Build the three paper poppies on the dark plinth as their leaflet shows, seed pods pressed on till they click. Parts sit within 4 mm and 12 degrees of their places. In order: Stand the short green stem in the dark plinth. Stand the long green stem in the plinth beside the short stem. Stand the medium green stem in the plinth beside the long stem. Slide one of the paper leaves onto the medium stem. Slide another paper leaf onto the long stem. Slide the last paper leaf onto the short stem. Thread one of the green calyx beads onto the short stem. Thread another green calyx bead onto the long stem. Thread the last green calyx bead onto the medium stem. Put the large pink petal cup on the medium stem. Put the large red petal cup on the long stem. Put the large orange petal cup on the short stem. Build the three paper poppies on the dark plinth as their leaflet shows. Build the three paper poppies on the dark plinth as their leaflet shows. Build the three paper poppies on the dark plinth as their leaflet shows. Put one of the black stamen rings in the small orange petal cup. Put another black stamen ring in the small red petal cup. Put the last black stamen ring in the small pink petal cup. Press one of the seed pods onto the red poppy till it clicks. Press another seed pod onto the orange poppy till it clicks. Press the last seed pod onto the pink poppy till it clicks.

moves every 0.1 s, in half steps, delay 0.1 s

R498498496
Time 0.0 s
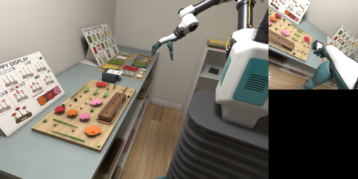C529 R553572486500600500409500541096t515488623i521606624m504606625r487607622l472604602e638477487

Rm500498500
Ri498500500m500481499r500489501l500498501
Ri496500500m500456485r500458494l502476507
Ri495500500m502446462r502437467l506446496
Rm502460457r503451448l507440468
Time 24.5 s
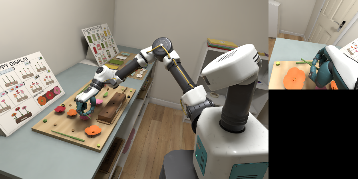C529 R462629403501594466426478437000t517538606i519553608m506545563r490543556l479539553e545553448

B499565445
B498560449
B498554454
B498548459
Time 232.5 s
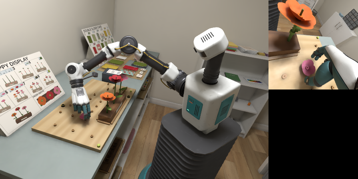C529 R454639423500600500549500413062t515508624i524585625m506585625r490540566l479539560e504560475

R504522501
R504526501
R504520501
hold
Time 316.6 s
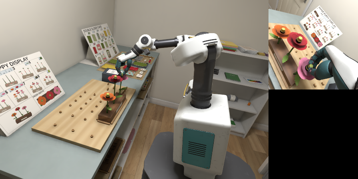C529 R497601476490599499404490476005t514536624i524558625m506555624r490543556l478542551e602546476

Rt501508498i498492497
Rm500498500
hold
Rt502508498i499494498m501499500
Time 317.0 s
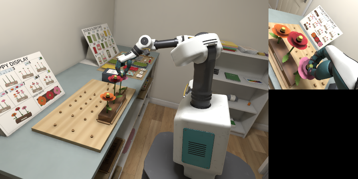C529 R497602476490599499404490476005t514536624i524558625m506555625r490543556l478542551e602546476

hold
Rt502506498i499496498m500500499r500500501
R497498496502500496500t501505499i499496499r500499501l501500501
R490500493502500492500i499496499r500499502l501499502
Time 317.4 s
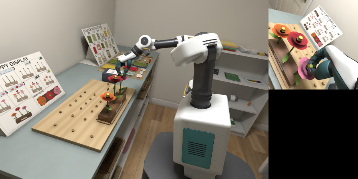C529 R497602476490599499404490476006t515536625i524558625m506555625r490543556l478542551e602546476

R490502493t501507498i499494498m500498500
R495504496
R501504498i499495498m500499500r500500499l500501500
R503504499t502506499
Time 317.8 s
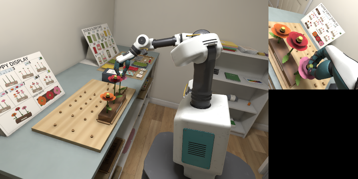C529 R495603475493600499403494476005t515536624i524558625m506555625r490542558l479541553e599543474

R502504496
Rt502506498i498494498r500500501
R502502496i499495499l500499500
R502498496t501505498i499496499
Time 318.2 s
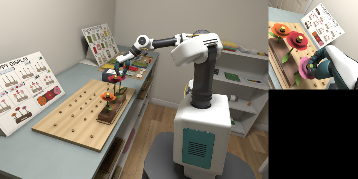C529 R495603476493600499403493476005t515536625i524558625m506555625r490542557l478542552e599543474

R502494496t501506498i499494498
R502490496t501507498m500498499r500500499
Rt502508498i498493498l501501499
Rt502509498r500501498
